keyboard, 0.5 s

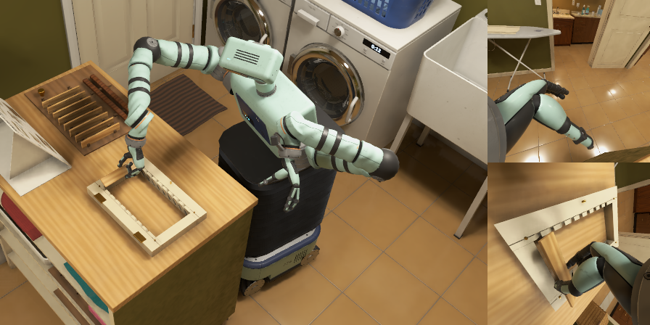R -250 1435 1230, -65 76 -2, 61 50 -61, 17, tips 13 18 104, 13 58 106, 5 37 55. L 208 1250 1012, -59 69 -41, -73 -25 63, 81, tips 13 10 103, 18 -89 104, 3 -89 105. Base. Camera 1505, 7 74 67, 100 -10 0

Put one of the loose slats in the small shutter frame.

R> a11 f5 w10 i12 j12 x15
